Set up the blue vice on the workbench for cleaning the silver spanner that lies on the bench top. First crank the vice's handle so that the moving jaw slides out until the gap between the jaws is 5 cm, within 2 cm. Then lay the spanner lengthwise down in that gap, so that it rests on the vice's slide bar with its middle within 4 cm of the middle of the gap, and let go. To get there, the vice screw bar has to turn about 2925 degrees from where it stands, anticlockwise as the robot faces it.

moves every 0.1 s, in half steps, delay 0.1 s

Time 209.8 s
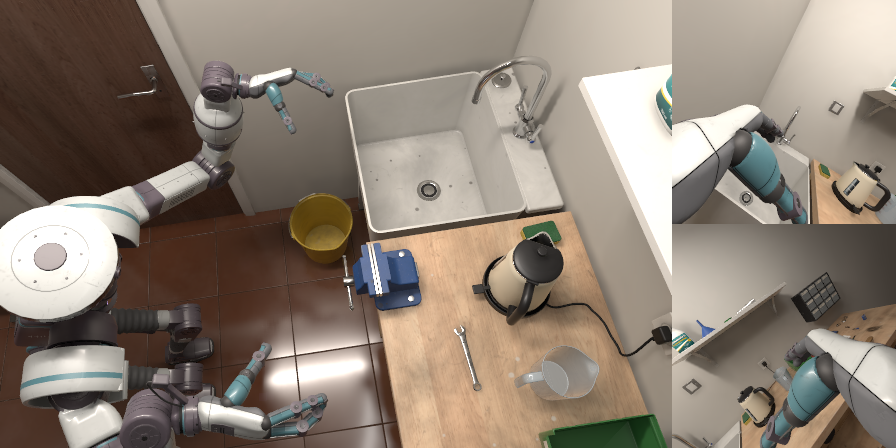C565 R465737287565535568574491434119t521486652i530630654m506630655e400801188 L465769464570543443431519430119t521513652i530370654m506370654e373861477

hold
Lt509496502i500496498m500499500
L500500500t546468501i502482492m500489498
Lt571431484i504471484m500472494
Lt563400459i506464476m500458485
Lt516392442i506469473m501455475
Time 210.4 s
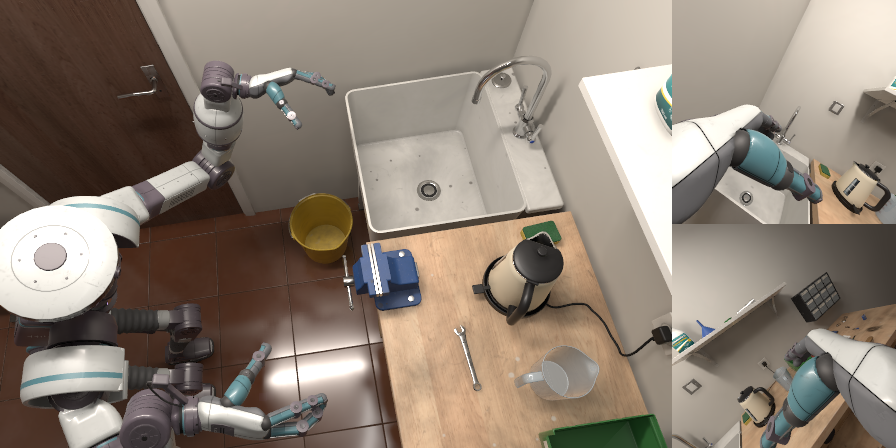C565 R465737287565535568574491434119t521486652i530630654m506630655e400801188 L465769464570543443431519430100t581470648i533349643m506350651e373861477

Lt481420452i504480481m501469478
Lt476461477i501494494m500488490
Lt486490497i501497497m500502501
Lt496506510i502508507m500540524
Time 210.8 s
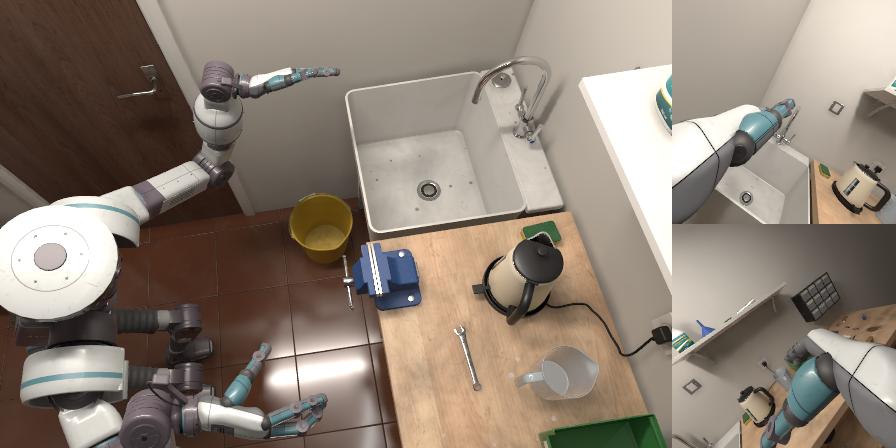C565 R465737287565535568574491434119t521486652i530630654m506630655e400801188 L465769464570543443431519430035t579376593i537328626m506313629e373861477

Lt489514517i503523518m501605515
Lt479521520i502534523m501628464
Lt470522514i502524515m501592429
Lt478514507i500516508m501533437
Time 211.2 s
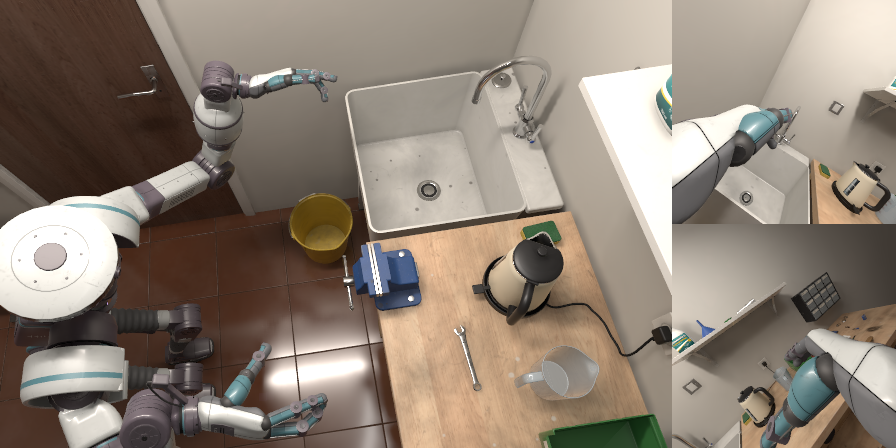C565 R465737287565535568574491434119t521486652i530630654m506630655e400801188 L465769464570543443431519430000t562392613i540354645m507438627e373861477

Lt487508504
Lt497503500m500500492
Lt500503500m500500497
R500496500 L500496500t500502500
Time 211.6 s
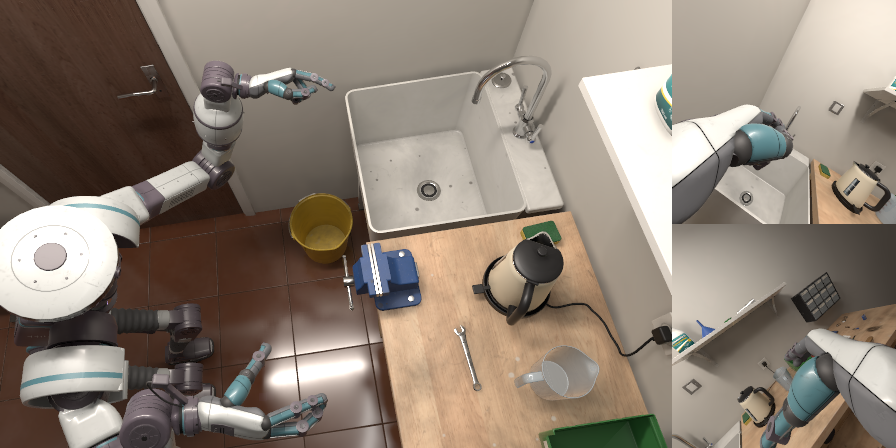C565 R465737287565535568574491434119t521486652i530630654m506630655e400801188 L465769464570543443431519430000t544402617i540364650m508450581e373861477

R498488499e496488498 L498488499t500501500e490486509
R497478501e493476497 L498478499e482474512
R496468500e491466496 L497466501e480464511
R498460499e492460499 L497458501e483456510
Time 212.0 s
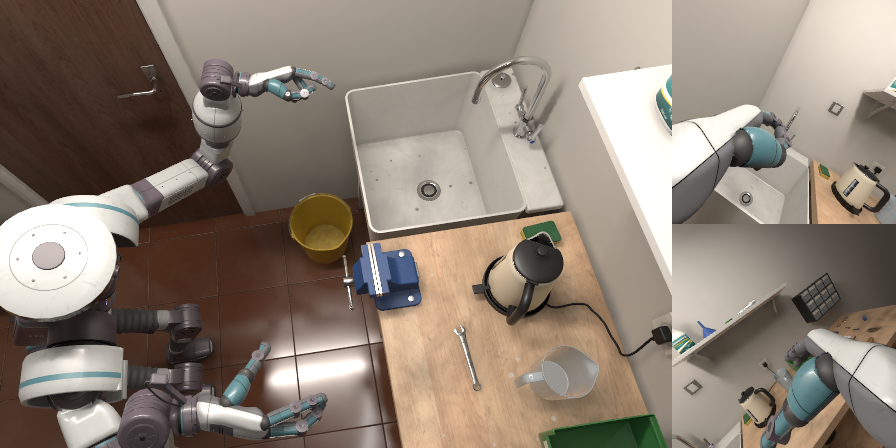C565 R464732288565535568574491434119t521486652i530630654m506630655e399796187 L465764464570543443431519430000t545404617i540364650m508450580e370856479

R500452500500500500500e496454500 L498452499e485448511
R500446500e500450504 L500446500500500500500e488444513
R500448500e501452503 L500448500e492446510
R500452500e499456502 L500452500e493450508
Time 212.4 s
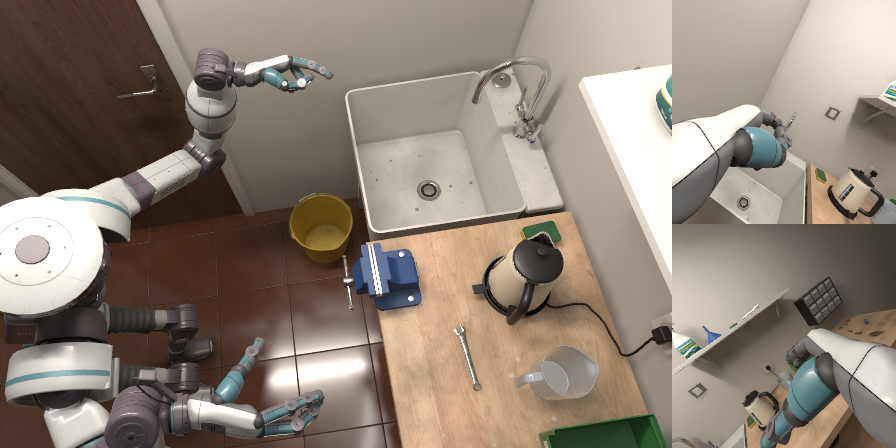C565 R464722287565535568574491434119t521486652i530630654m506630655e399786188 L465754464570543443431519430000t545404617i540364650m508450580e368843481

R500458500e496460500 L500458500e492458503
R500458500e496460500 L500458500e492458503
R500458500501500498500e496460500 L500458500501500498500e492456503
R498458499e496460500 L500458500e492458503
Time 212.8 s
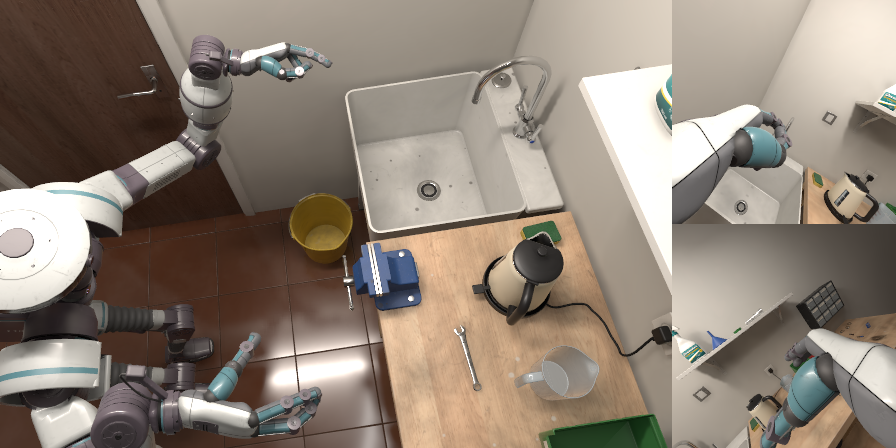C565 R464712287565535568574491434119t521486652i530630654m506630655e398777188 L465744464570543443431519430000t545404617i540364650m508450580e366833482

R498460499e494460500 L500462500e493460501
R500458500e497458501 L500458500e495456502
R500460500e496458500 L499458502e495456502
R500462500e494460500 L499460502e494458500
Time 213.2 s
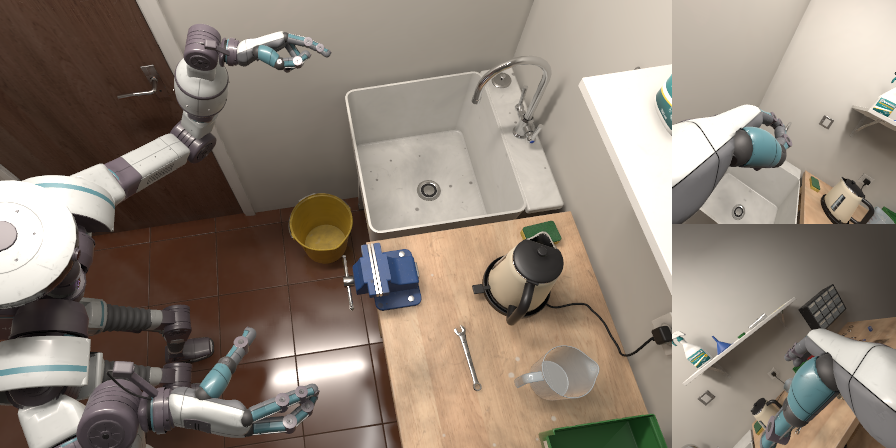C565 R464703287565534568574491434119t521486652i530630654m506630655e398768188 L464735464570542443431520430000t545404617i540364650m508450580e365824483

R498460499e492458499 L498460499e492458499
R498456499e492456499 L498458499e492456499
R498458499e490456498 L500458500e492456499
R498458499e490456498 L500458500e489454500
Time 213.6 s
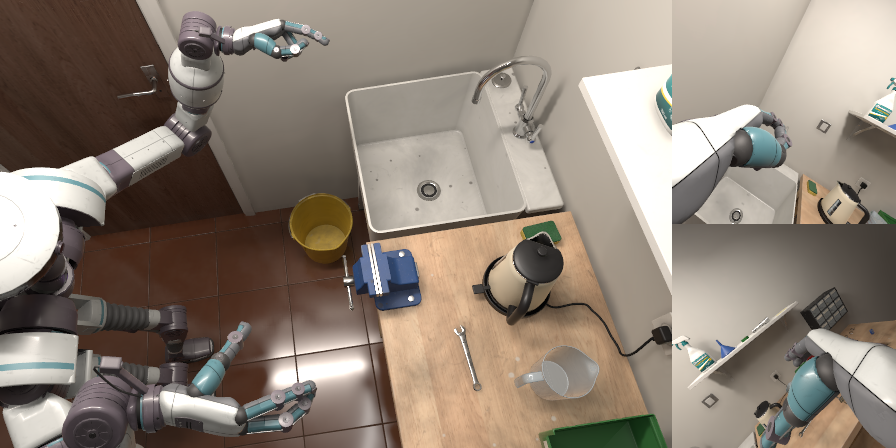C565 R463694287565534568574491434119t521486652i530630654m506630655e396759188 L464726464570542443431520430000t545404617i540364650m508450580e363815483

R500458500e488454497 L500458500e487454499
R500458500e486454498 L498456499e488454497
R500458500e486454498 L500458500e486452497
R502462501e482454497 L500462500e483454495
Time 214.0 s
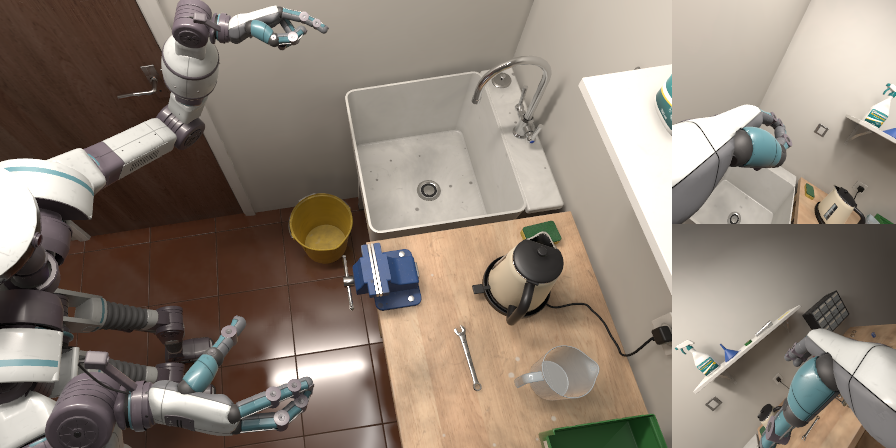C565 R463684287565534568574491434119t521486652i530630654m506630655e393749188 L464716464570542443431520430000t545404617i540364650m508450580e361804482

R504472500e474456494 L502474501e480462492
R504484500e479468494 L504486500499500502500e480472492
R504496500499500502500e490484498 L504498500e486484498
R506504500 L504506502
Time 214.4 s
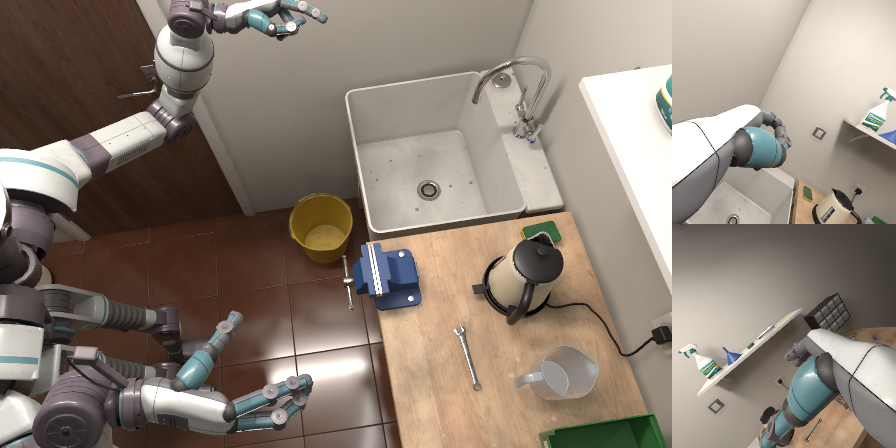C565 R464679287565535568574491434119t521486652i530630654m506630655e389742187 L465712464570543443431519430000t545404617i540364650m508450580e357798481

L504504502
hold
hold
hold
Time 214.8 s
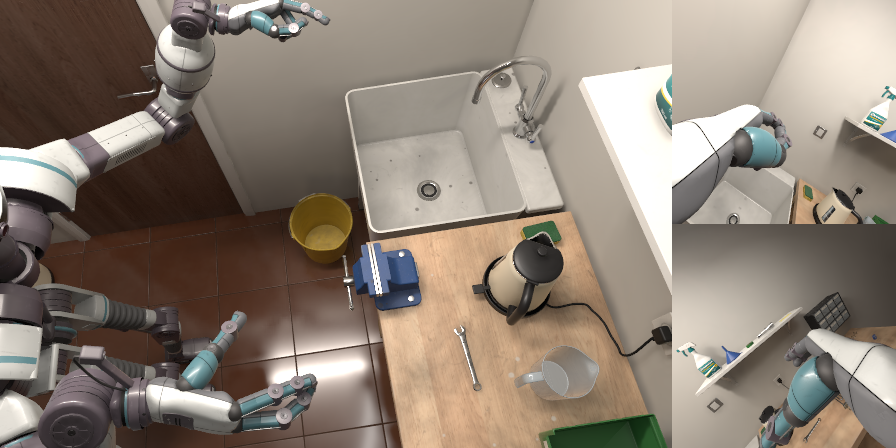C565 R465680288564535568575491434119t521486652i530630654m506630655e389742187 L466713464570543443431519430000t545404617i540364650m508450580e357798481

L499508487503498499500
L503524471503496497500
L508542449504494495500
L510556433507494494500
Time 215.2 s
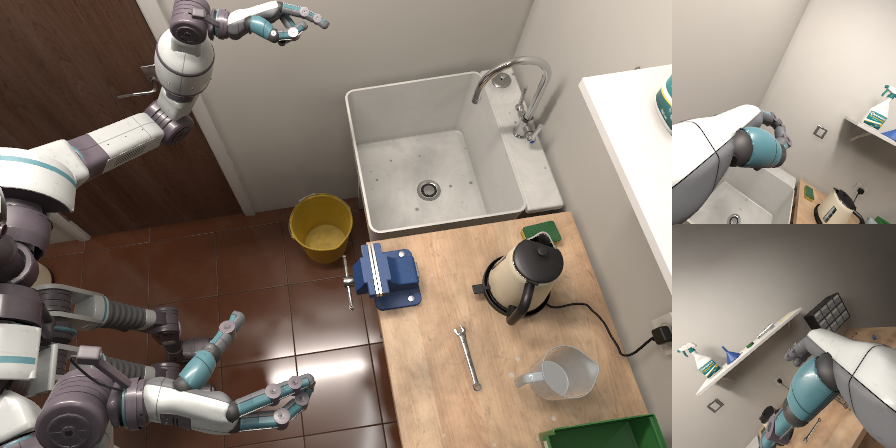C565 R465680288565535568574491434119t521486652i530630654m506630655e389742187 L466716460572543445433521429000t545404617i540364650m508450580e355803478

L510564422507492492500
L509568419508492490500
L512570418507492492500
L513570417507492492500
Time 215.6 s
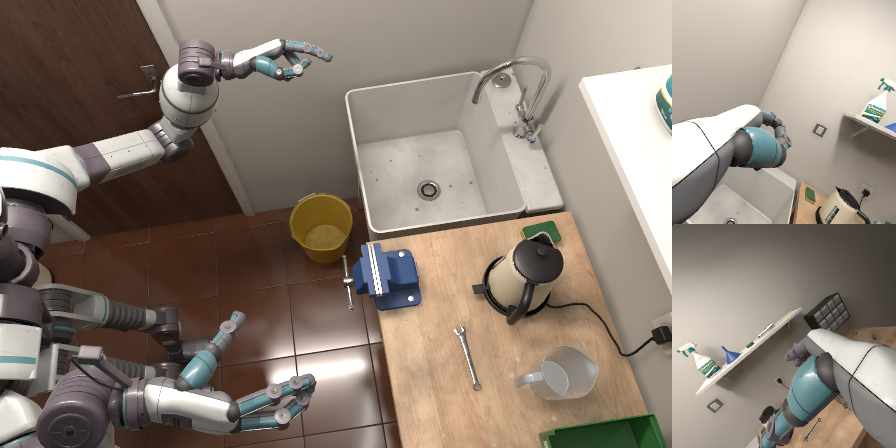C565 R465680287565535568574491434119t521486652i530630654m506630655e389742187 L469733442578541453440530426000t545404617i540364650m508450580e352817467

L514570417508492490500
R500500500 L514572417508492490500
L514572417507492492500
L514572417507492492500
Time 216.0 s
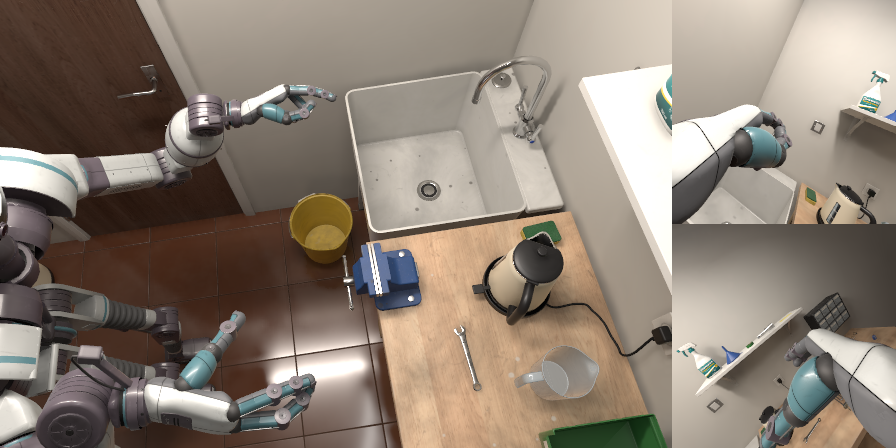C565 R465680288565535568574491434119t521486652i530630654m506630655e389742187 L471746426583539460446537424000t545404617i540364650m508450580e349832450

L514572417507492492500
L512572418508492490500e466552408
L510570418508492490500e462548407
L510572418508492490500e461546400
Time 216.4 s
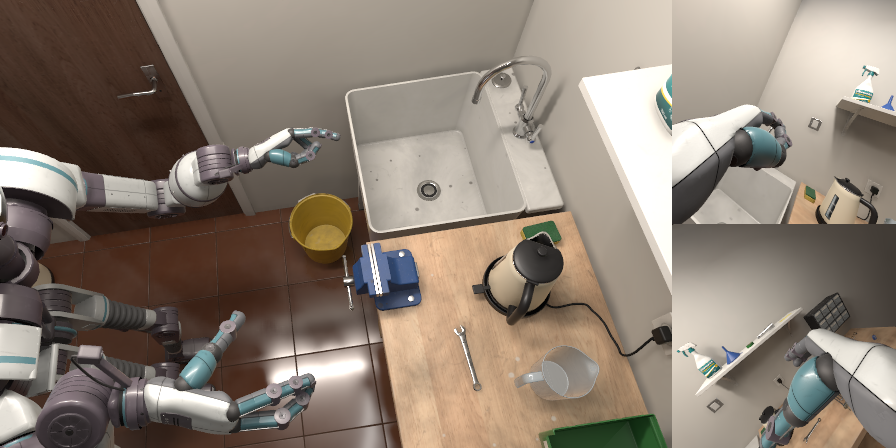C565 R465680288565535568574491434119t521486652i530630654m506630655e389742187 L475762409588536468454545424000t545404617i540364650m508450580e342844429

L512574418507492492500e460534419
L512574418507492492500e463518463
L508576423508490490500e464512481
L504582428510492491500e469510492
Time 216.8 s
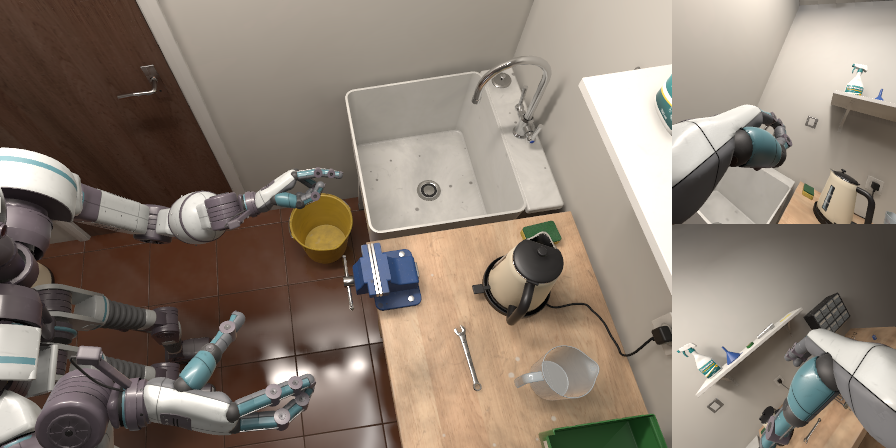C565 R465680287565535568574491434119t521486652i530630654m506630655e389742187 L477777392592532476462552424000t545404617i540364650m508450580e334849417

L500582431508492490500e475506503
L497584434507492492500e471506490
L490592440507492492500e473506493
L484592444507494492500e470508488
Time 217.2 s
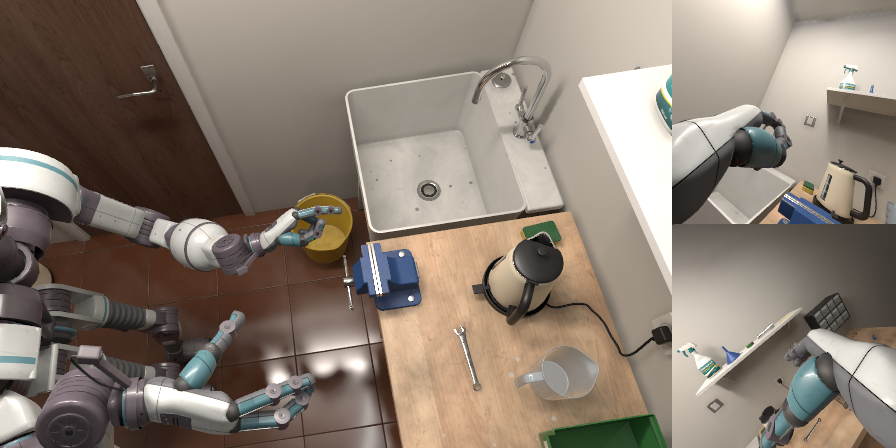C565 R465680288565535568574491434119t521486652i530630654m506630655e389742187 L477796377595527484470559425000t545404617i540364650m508450580e327851416

L480596453507494492500e466510484
L477594456507494494500e479500504
L471596464507494494500e482498517
L468594474507494494500e476502505
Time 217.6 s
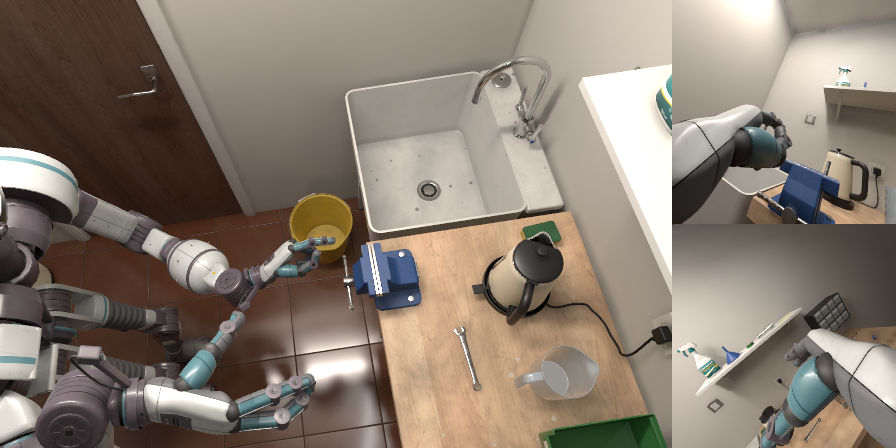C565 R465680287565535568574491434119t521486652i530630654m506630655e389742187 L472816367597522491478565427000t545404617i540364650m508450580e322852416

L468588478504494495500e473506493
L473568482504496495500
L481550488
L488534493502498501500
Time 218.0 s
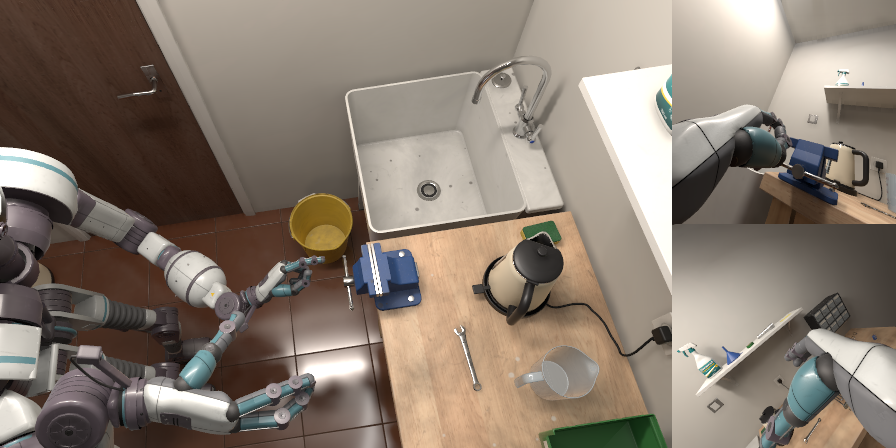C565 R465680287565535568574491434119t521486652i530630654m506630655e389742187 L466833363598519495484568429000t545404617i540364650m508450580e317853414

L494516498
L498508499
L500502500500500500500
hold
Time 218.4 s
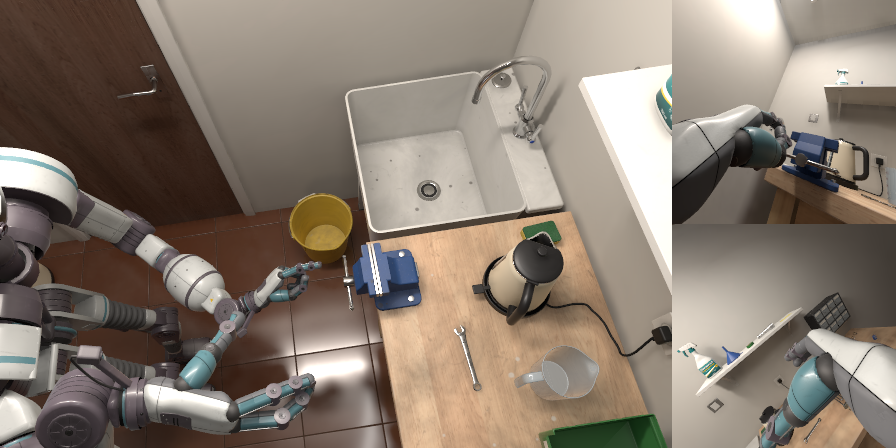C565 R465680288565535568574491434119t521486652i530630654m506630655e389742187 L465837362598519496484568429000t545404617i540364650m508450580e316853414

hold
L516502502
L537504504
L561506510
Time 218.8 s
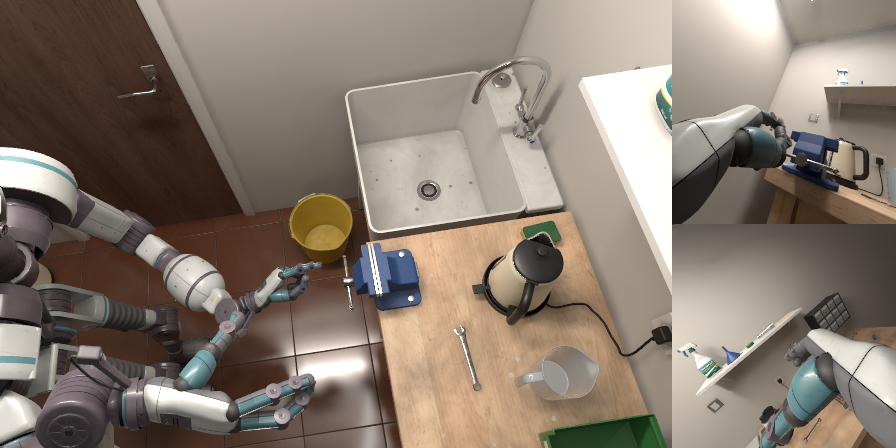C565 R464680288565535568574491434119t521486652i530630654m506630655e389742187 L467837363598518496484568429000t545404617i540364650m508450580e319853413

L575510513
L572514519
L556520521
L528528520
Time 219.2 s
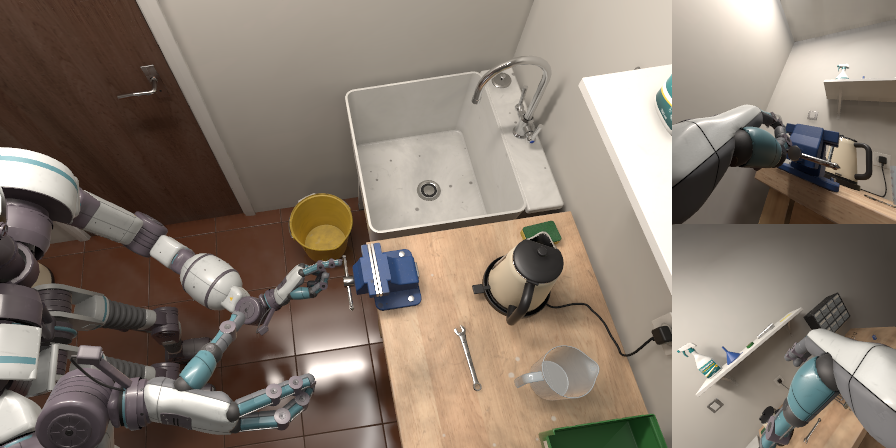C565 R465680287565535568574491434119t521486652i530630654m506630655e389742187 L482840366598518496484568429000t545404617i540364650m508450580e330851412

L507536520
L498552514
L498564504
L501580477500500500500i499502501
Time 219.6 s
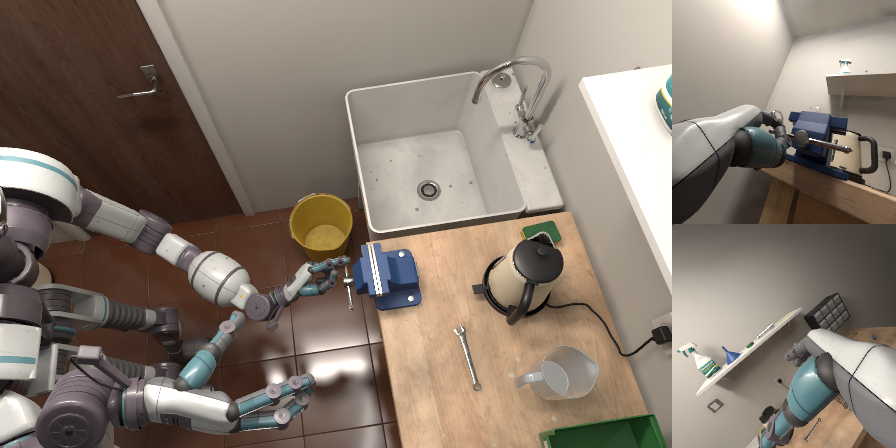C565 R464680288565535568574491434119t521486652i530630654m506630655e389742187 L484848369598518496485568429000t545404617i542361648m508450580e331851413

L506590448i497505502
L511568416i497506503
L511532394
L512484391i498509504
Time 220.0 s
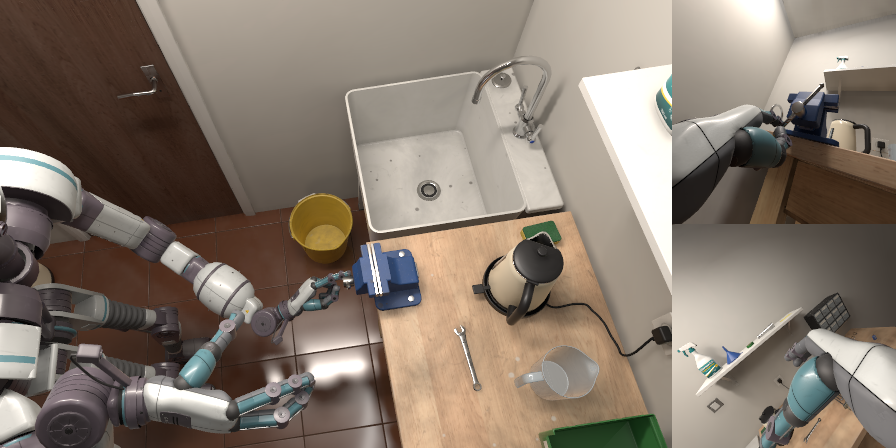C565 R465680288565535568574491434119t521486652i530630654m506630655e389742187 L485863357598517496485568429000t545404617i540355646m508450580e338851400

L512446403i501510504
L508412434i502512505
L502392468i505513504
L496392516i507507502
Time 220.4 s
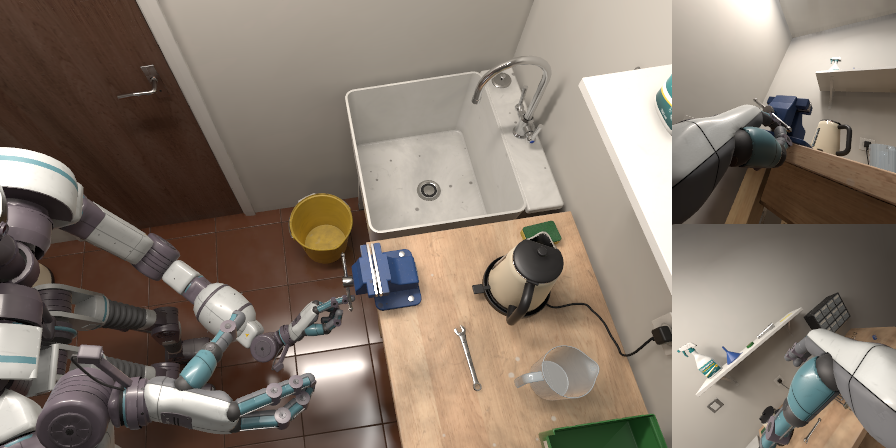C565 R465680288565535568574491434119t521486652i530630654m506630655e389742187 L487851342598518496485567427000t545404617i534368651m508450580e339851391

L490408556i507503500
L484446591i505501500
L485480606i504495499
L485528604i501491498
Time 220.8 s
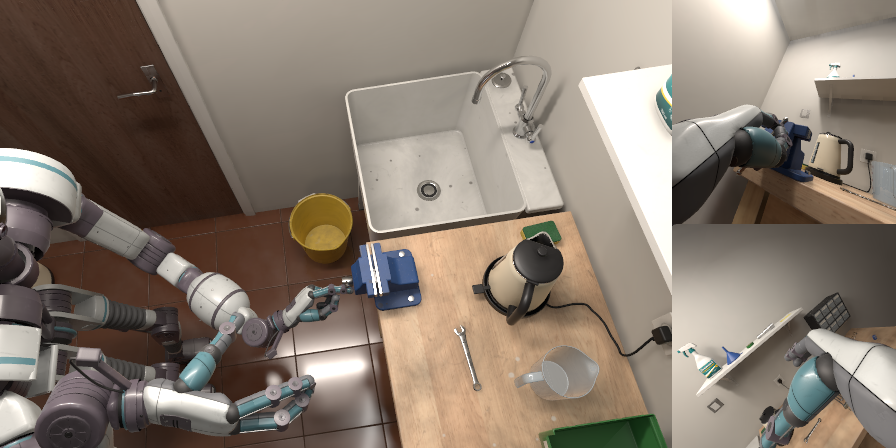C565 R465680287565535568575491434119t521486652i530630654m506630655e389742187 L485835353598519496484568429000t545404617i542382654m508450580e333852404

L487568590i500488497e476494568
L492598557i498488497
L495612522i495489497
L501606470i493492498
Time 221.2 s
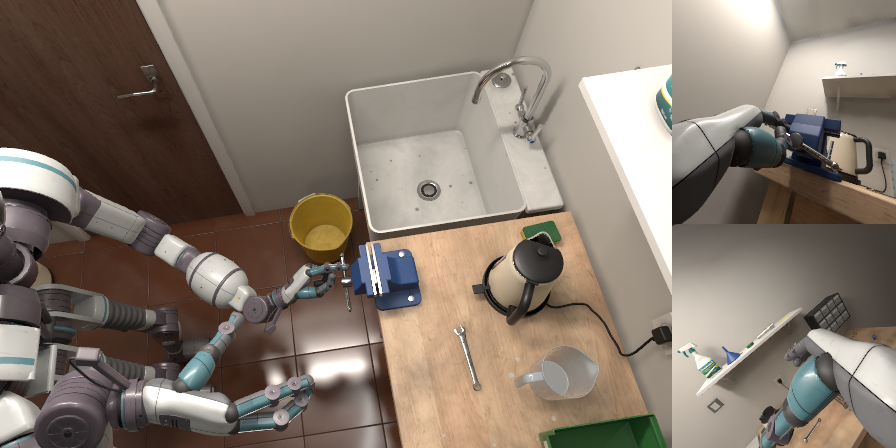C565 R464680288565535568575491434119t521486652i530630654m506630655e389742187 L483849368598518496484570430000t545404617i549365649m508450580e331851412

L508584432i492498500
L514546402i493500500
L514508391i493508504
L511462399
